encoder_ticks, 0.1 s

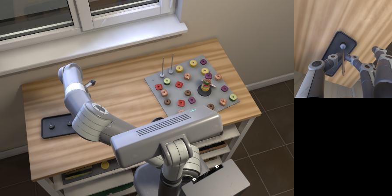R joints -59 50 -52 94 25 70 141, 601 226 981, 0 0 -100, -98 -20 0, 5, tips 0 -15 176, 30 95 176, 0 13 178, -30 97 176. Torso joints 816. Base. Camera -228 314 2266, 48 -26 -84, -48 -88 0
1382,2612,1451,3120,2337,2843,3651,5,0,-15,176,30,95,176,0,13,178,-30,97,176,816,0,0,2048

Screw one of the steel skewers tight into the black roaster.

1408,2590,1495,3122,2306,2817,3517,11,0,-18,176,30,94,176,0,15,178,-30,97,176,816,0,0,2048
